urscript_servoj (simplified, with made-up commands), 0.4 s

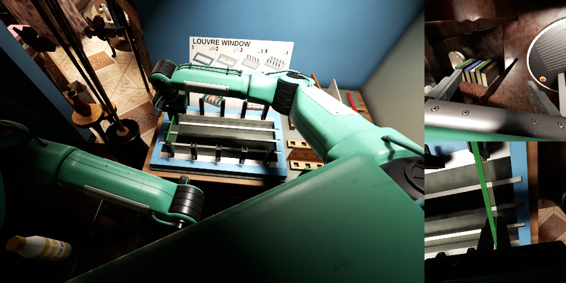R joints 64 24 -75 83 66 -90 -95, 638 -98 119, 0 0 -100, 49 87 0, 6. L joints 77 4 -120 123 -111 101 -97, 298 65 90, 16 46 -87, -66 -61 -44, 110. Torso joints 794. Base. Head -24 56. Camera 122 -30 713, 52 -23 -83, -40 -92 0
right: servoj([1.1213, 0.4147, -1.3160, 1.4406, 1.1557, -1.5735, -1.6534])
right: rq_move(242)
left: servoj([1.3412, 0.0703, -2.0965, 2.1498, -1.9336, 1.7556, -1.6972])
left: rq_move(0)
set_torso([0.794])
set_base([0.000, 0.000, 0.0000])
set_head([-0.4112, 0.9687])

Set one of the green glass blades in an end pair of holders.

right: servoj([1.1227, 0.4122, -1.3151, 1.4375, 1.1574, -1.5748, -1.6544])
right: rq_move(207)
set_base([0.000, 0.000, -0.0002])
set_head([-0.4118, 0.9675])
